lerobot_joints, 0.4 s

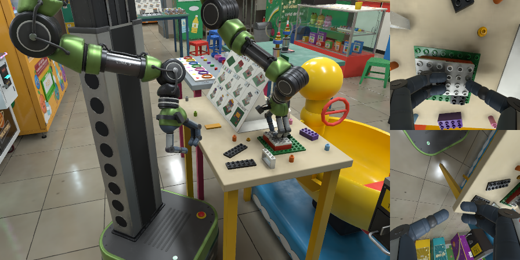R joints -43 -32 105 -26 -88 -16, 257 -153 84, 40 15 -90, 28 92 28, 19, tips 0 -19 130, 12 17 131, -12 17 131. L joints -19 19 44 -20 -98 -29, 461 131 32, 1 0 -100, -63 78 -1, 30, tips 0 26 128, 12 -21 127, -12 -21 128. Torso joints 778. Base. Camera 605 -820 542, -39 80 -46, 90 43 -3
{"right_j1.pos": -42.7, "right_j2.pos": -32.0, "right_j3.pos": 104.7, "right_j4.pos": -26.0, "right_j5.pos": -87.8, "right_j6.pos": -16.2, "right_grip.pos": 15, "right_thumb_x.pos": 0.0, "right_thumb_y.pos": -18.9, "right_thumb_z.pos": 129.5, "right_index_x.pos": 11.5, "right_index_y.pos": 17.4, "right_index_z.pos": 130.7, "right_middle_x.pos": -11.5, "right_middle_y.pos": 17.4, "right_middle_z.pos": 130.7, "left_j1.pos": -18.6, "left_j2.pos": 19.3, "left_j3.pos": 44.3, "left_j4.pos": -20.3, "left_j5.pos": -98.2, "left_j6.pos": -28.9, "left_grip.pos": 23, "left_thumb_x.pos": 0.0, "left_thumb_y.pos": 25.7, "left_thumb_z.pos": 127.9, "left_index_x.pos": 11.5, "left_index_y.pos": -20.9, "left_index_z.pos": 127.4, "left_middle_x.pos": -11.5, "left_middle_y.pos": -21.1, "left_middle_z.pos": 127.7, "t1.pos": 778.5, "forward.pos": 0.0, "left.pos": 0.0, "turn_left.pos": 0.0}

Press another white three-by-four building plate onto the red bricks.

{"right_j1.pos": -42.5, "right_j2.pos": -32.0, "right_j3.pos": 105.1, "right_j4.pos": -26.0, "right_j5.pos": -88.1, "right_j6.pos": -16.6, "right_grip.pos": 15, "right_thumb_x.pos": 0.0, "right_thumb_y.pos": -18.5, "right_thumb_z.pos": 129.4, "right_index_x.pos": 11.5, "right_index_y.pos": 17.3, "right_index_z.pos": 130.8, "right_middle_x.pos": -11.5, "right_middle_y.pos": 17.2, "right_middle_z.pos": 130.8, "left_j1.pos": -18.7, "left_j2.pos": 18.6, "left_j3.pos": 45.5, "left_j4.pos": -20.2, "left_j5.pos": -98.7, "left_j6.pos": -29.1, "left_grip.pos": 11, "left_thumb_x.pos": 0.0, "left_thumb_y.pos": 11.8, "left_thumb_z.pos": 123.5, "left_index_x.pos": 11.5, "left_index_y.pos": -13.3, "left_index_z.pos": 127.6, "left_middle_x.pos": -11.5, "left_middle_y.pos": -13.7, "left_middle_z.pos": 126.4, "t1.pos": 776.7, "forward.pos": 0.2, "left.pos": -0.1, "turn_left.pos": 0.0}
